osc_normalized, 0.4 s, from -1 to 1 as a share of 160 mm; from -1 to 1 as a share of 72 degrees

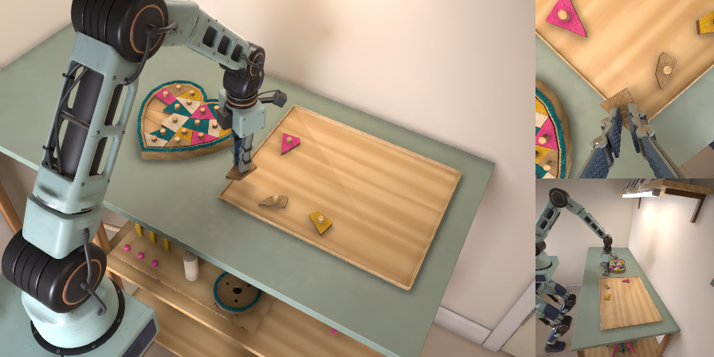R 512 -17 89, 0 0 -100, -48 -88 0, 12. Base. Camera -189 -450 974, 58 30 -75, 50 -87 4

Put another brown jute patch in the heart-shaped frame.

[0.140, 0.603, 0.071, 0.003, 0.005, -0.365, 1.00, 0.000, 0.000, 0.000]
